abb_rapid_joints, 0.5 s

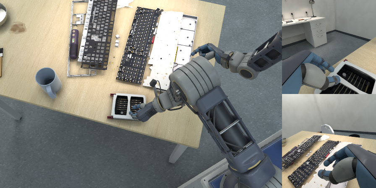R joints -3 36 3 134 -19 -53 78, 698 2 212, 36 79 -49, 88 -46 -10, 5, tips 13 26 104, 13 51 106, 5 37 62, -9 34 55. L joints 10 58 11 117 77 -63 48, 667 298 67, 61 34 -72, 49 -87 0, 5, tips 13 -26 105, 13 -52 106, 5 -37 62, -8 -34 55. Torso joints 541. Camera 337 449 1120, 33 -19 -92, -49 -87 0
T_ROB_R: MoveAbsJ [-3.0,35.7,2.9,134.1,-19.4,-53.2,78.1], vmax, fine, tool0;
T_ROB_R: g_MoveTo 4.9;
T_ROB_R: Set_thumb [12.5,26.5,104.5];
T_ROB_R: Set_index [13.2,51.3,105.7];
T_ROB_R: Set_middle [5.2,36.7,62.0];
T_ROB_R: Set_ring [-8.7,33.8,55.2];
T_ROB_L: MoveAbsJ [9.9,57.6,11.1,116.5,77.3,-62.7,48.1], vmax, fine, tool0;
T_ROB_L: g_MoveTo 5.5;
T_ROB_L: Set_thumb [12.7,-26.2,104.6];
T_ROB_L: Set_index [13.0,-52.0,105.7];
T_ROB_L: Set_middle [5.2,-36.7,62.0];
T_ROB_L: Set_ring [-8.4,-33.8,55.4];
Set_torso [541.1];

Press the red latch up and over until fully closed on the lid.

T_ROB_R: MoveAbsJ [-26.9,43.7,-2.7,125.1,21.5,-46.9,62.6], vmax, fine, tool0;
T_ROB_R: g_MoveTo 5.2;
T_ROB_R: Set_thumb [12.5,26.3,104.5];
T_ROB_R: Set_index [13.1,51.7,105.8];
T_ROB_R: Set_middle [5.5,36.6,61.9];
T_ROB_R: Set_ring [-8.6,33.5,55.1];
T_ROB_L: MoveAbsJ [16.1,55.4,6.2,119.1,48.1,-54.2,48.3], vmax, fine, tool0;
T_ROB_L: g_MoveTo 5.3;
T_ROB_L: Set_thumb [12.6,-26.3,104.7];
T_ROB_L: Set_index [12.8,-52.3,105.7];
T_ROB_L: Set_middle [5.1,-36.7,62.2];
T_ROB_L: Set_ring [-8.4,-33.8,55.5];
Set_torso [540.1];
